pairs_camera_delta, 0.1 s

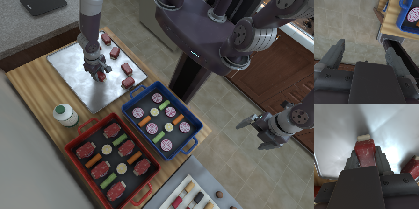R -297 -149 831, -15 41 90, 43 -79 43, 38. L 350 117 610, -15 41 90, -68 -70 21, 94. Base. Camera 774, 15 -41 -90

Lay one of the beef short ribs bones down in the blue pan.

R: position x=+17 y=-8 z=-34 rotation rx=+0.1 ry=-0.3 rz=-0.4 grip=-3 | L: position x=+1 y=+0 z=+0 rotation rx=+0.0 ry=+0.0 rz=+0.0 | base forward=+0 left=+0 turn_left=+0.0
